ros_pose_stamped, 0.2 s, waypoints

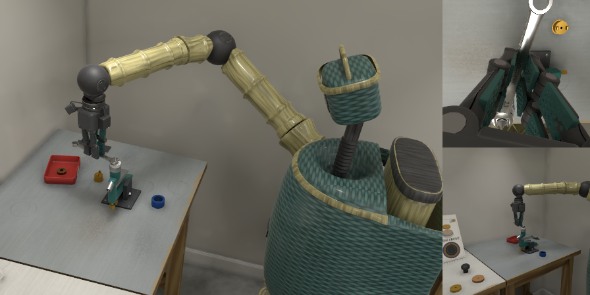R 759 -25 195, 0 -1 -100, -29 -96 1, 13. Camera 244 1119 1033, 10 -84 -54, -97 -20 13
pose: {position: {x: 0.7589, y: -0.0251, z: 0.1949}, orientation: {x: 0.989, y: -0.146, z: 0.002, w: 0.003}}
gripper: {position: 0.0131}

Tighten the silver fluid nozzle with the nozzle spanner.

pose: {position: {x: 0.7537, y: -0.0355, z: 0.1956}, orientation: {x: 0.976, y: -0.219, z: 0.001, w: 0.003}}
gripper: {position: 0.0000}
